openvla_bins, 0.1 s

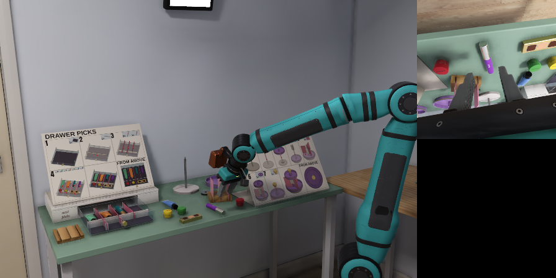R 64 207 1567, -28 78 57, -80 14 -58, 40. Base. Camera 618, -2 -98 -20

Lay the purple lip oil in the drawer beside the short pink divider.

122 137 139 122 130 124 93 128 128 128
